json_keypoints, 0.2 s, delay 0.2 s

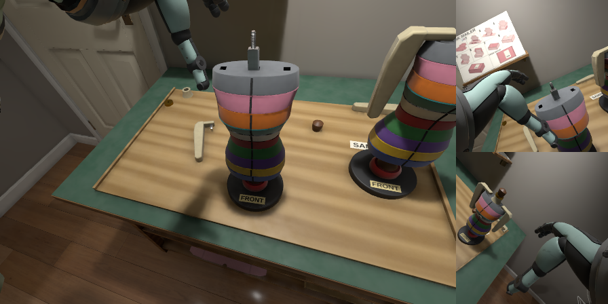R 422 -374 406, 17 2 -98, 98 8 17, 81, tips 13 -20 98, 18 98 99, 3 99 100. L 481 126 341, 30 -38 -87, -95 -13 -27, 81, tips 13 24 96, 18 -101 97, 4 -101 98. Base. Head 18 31. Camera 245 26 441, 60 27 -75, 29 -95 -10
{"right": {"points": [401.7, -376.0, 524.3, 373.1, -378.0, 397.4, 471.8, -369.5, 415.0], "thumb": [12.8, -19.9, 98.3], "index": [17.9, 98.4, 98.8], "middle": [2.9, 98.8, 100.0]}, "left": {"points": [444.7, 171.9, 445.9, 433.1, 119.8, 327.3, 528.9, 133.1, 354.7], "thumb": [12.7, 23.7, 96.0], "index": [18.1, -100.9, 97.1], "middle": [3.7, -101.3, 98.4]}, "base": [0.0, 0.0, 0.000], "head": [0.316, 0.549]}

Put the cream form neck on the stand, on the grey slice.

{"right": {"points": [400.7, -374.3, 525.3, 372.3, -376.8, 398.4, 471.0, -368.2, 416.0], "thumb": [12.8, -20.0, 98.3], "index": [17.9, 98.6, 98.5], "middle": [3.0, 98.8, 100.0]}, "left": {"points": [463.5, 258.3, 450.9, 451.9, 211.7, 330.0, 546.7, 235.8, 353.4], "thumb": [12.7, 14.4, 101.4], "index": [18.0, -82.0, 105.5], "middle": [3.7, -82.4, 105.8]}, "base": [0.0, -0.1, 0.000], "head": [0.314, 0.549]}
